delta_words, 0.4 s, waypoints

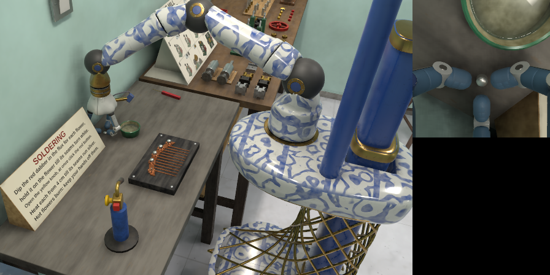R -281 812 1054, 0 100 -1, -13 -1 -99, 23, tips 0 -19 133, 17 9 132, -17 10 132. Base. Camera 821, 4 61 79, 100 -6 0

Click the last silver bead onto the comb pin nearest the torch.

R down 10 near 1 tipaway 0 open 1t500500500i500500500m499500500
